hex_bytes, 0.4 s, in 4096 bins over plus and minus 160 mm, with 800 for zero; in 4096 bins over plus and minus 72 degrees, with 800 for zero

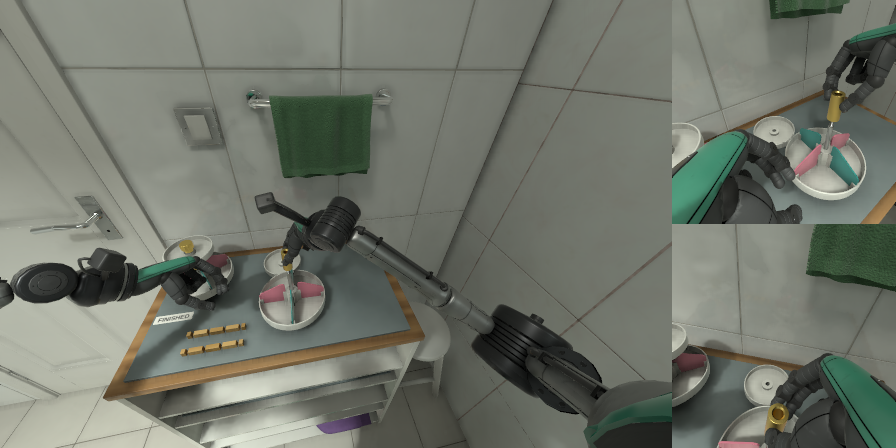R -103 357 363, -47 88 0, -1 -1 100, 15, tips 16 28 124, 24 60 125, 6 58 125, -10 43 56, -22 42 51. L -241 391 275, 57 82 -8, -14 0 -99, 24, tips 14 -28 124, 23 -67 125, 7 -66 125, -10 -41 65, -22 -38 59. Base. Camera 553, 1 60 80, 100 -1 0

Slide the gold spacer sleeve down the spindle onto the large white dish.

7BD80387E800800800FFD800800800800800800800800800800800800800800800800800800800800800C08800800800800800800800800800800800800800800800800800800
